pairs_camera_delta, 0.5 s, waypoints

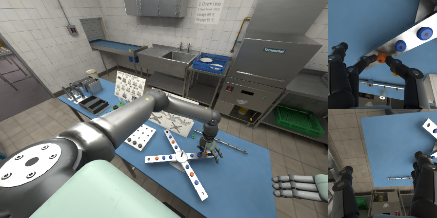R 451 290 345, 0 73 69, -86 -34 37, 126, tips 0 -75 145, 23 74 147, 0 74 147, -23 74 147. L 272 283 709, 14 78 61, -82 -26 51, 15, tips 0 15 142, 23 -77 145, 0 -18 147, -23 -88 140. Base. Head 30 43. Camera 783, 0 -73 -69

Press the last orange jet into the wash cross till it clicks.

R: position x=+0 y=+0 z=+0 thumb thumb_x=+0 thumb_y=+0 thumb_z=+0 index index_x=+0 index_y=+0 index_z=+0 middle middle_x=+0 middle_y=+0 middle_z=+0 ring ring_x=+0 ring_y=+0 ring_z=+0 | L: position x=-1 y=-5 z=-4 grip=-14 thumb thumb_x=+0 thumb_y=-9 thumb_z=-3 index index_x=+0 index_y=-1 index_z=+0 middle middle_x=+0 middle_y=+19 middle_z=-7 ring ring_x=+0 ring_y=+10 ring_z=+4 | base forward=+0 left=+0 turn_left=+0.0
